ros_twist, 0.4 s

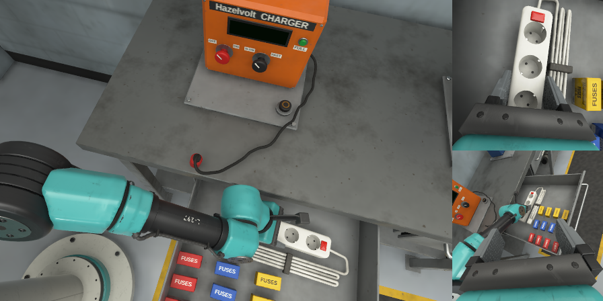R 521 -217 1114, 84 -1 -54, -17 -96 -24, 94. L 850 -146 756, 48 -44 -76, -67 -74 0, 56. Camera 667 -132 1451, 20 34 -92, 91 -41 4

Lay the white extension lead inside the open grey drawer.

right_twist: {linear: {x: 0.000, y: 0.000, z: 0.000}, angular: {x: 0.00, y: 0.00, z: 0.00}}
right_gripper: {position: 0.094}
left_twist: {linear: {x: 0.000, y: 0.000, z: -0.003}, angular: {x: 0.01, y: 0.00, z: 0.00}}
left_gripper: {position: 0.046}
